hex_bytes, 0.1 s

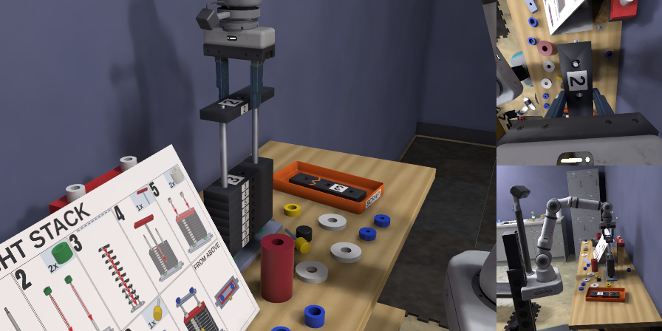R -16 257 909, 0 100 0, -89 0 45, 50. Camera 1378, 0 39 92, 100 0 0

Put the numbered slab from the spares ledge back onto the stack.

80A8068C5800800800A32
